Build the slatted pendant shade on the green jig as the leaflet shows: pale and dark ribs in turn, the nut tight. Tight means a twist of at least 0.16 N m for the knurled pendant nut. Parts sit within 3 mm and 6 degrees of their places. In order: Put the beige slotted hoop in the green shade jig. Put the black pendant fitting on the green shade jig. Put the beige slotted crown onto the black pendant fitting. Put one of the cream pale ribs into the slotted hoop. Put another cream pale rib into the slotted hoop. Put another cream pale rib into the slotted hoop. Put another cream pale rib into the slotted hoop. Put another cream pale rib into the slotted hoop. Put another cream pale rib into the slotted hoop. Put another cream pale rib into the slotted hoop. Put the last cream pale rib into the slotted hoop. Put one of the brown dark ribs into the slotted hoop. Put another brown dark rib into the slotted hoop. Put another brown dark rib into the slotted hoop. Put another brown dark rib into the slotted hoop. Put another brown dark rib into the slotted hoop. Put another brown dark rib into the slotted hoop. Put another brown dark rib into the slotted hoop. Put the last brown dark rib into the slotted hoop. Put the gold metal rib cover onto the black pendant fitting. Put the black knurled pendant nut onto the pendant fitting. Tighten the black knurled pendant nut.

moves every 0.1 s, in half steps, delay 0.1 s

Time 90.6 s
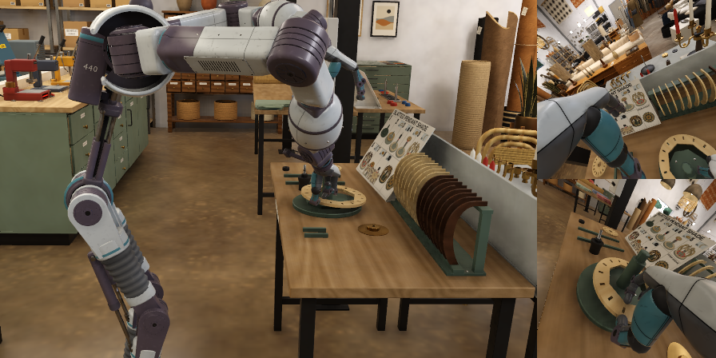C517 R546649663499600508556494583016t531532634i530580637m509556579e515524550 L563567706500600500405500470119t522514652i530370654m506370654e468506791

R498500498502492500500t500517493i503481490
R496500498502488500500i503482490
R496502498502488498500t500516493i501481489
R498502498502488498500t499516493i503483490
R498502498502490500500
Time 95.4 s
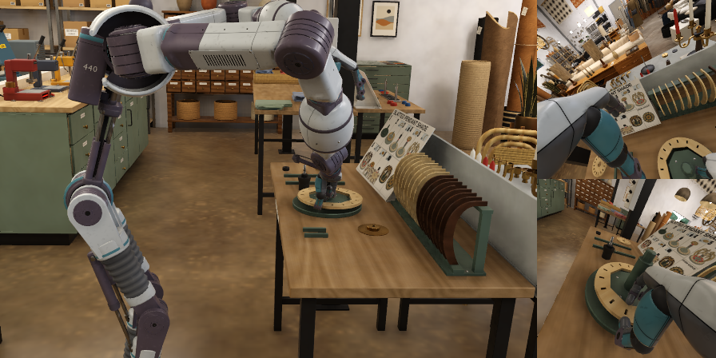C517 R546652665490598514541491591016t526532635i527580637m509556579e519520558 L563567706500600500405500470119t521514652i530370654m506370654e468506791

R500502502
hold
hold
R498500500
R498498500498498500500
R496496496498494500500
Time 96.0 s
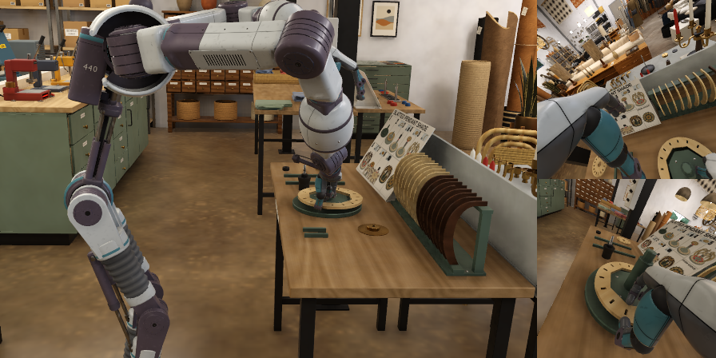C517 R546652665490599514541491591016t526532635i527580637m509556579e519520558 L563567706500600500405500470119t522514652i530370654m506370654e468506791

R494494494498492500500
R494494494498492500500
R496498496496494500500t501516493
R500502498494496500500
R500504500494498502500
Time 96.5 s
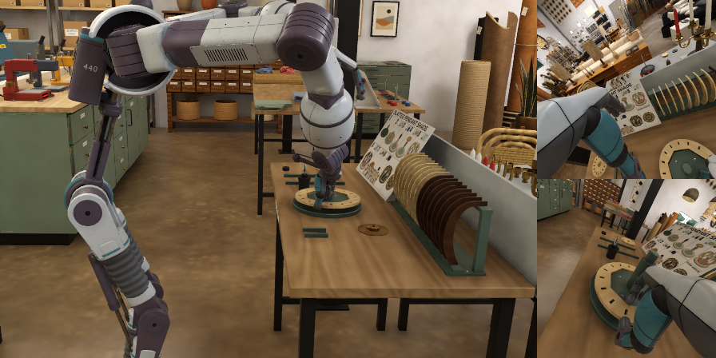C517 R545651663490599511536493593016t526532635i527580637m509556579e520515561 L563567706500600500405500470119t522514652i530370654m506370654e468506791

R500506502
R500502502496500502500
hold
R500500500
hold
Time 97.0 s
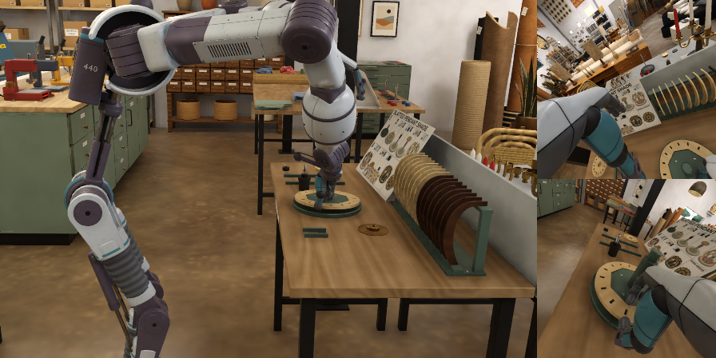C517 R545652663489599507535497594016t526531635i527580637m509556579e522512566 L564567706500600500405500470119t522514652i530370654m506370654e468506791

hold
R500500500
R500502500
hold
hold
